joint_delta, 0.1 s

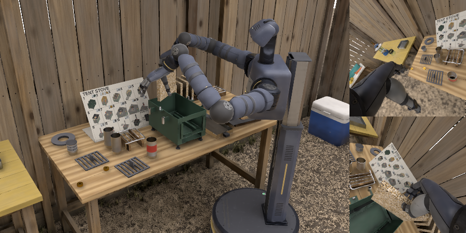R joints 97 45 -73 106 63 -102 73, 567 -216 1100, 1 -1 -100, 94 -35 1, 15, tips 16 32 124, 21 62 125, 4 62 125, -12 61 122, -28 60 109. L joints 98 51 -61 97 73 -98 40, 567 274 1174, 0 0 -100, -100 0 0, 96, tips 15 12 123, 21 -106 124, 4 -106 125, -13 -107 122, -28 -104 102. Torso joints 651. Base. Camera 383 1766 1836, 6 -89 -46, -100 -7 1

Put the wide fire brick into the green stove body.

R496490498519501474546485t499519493i499488496m500496498r500496499l500500500 L500500500501500500501500 B500500500
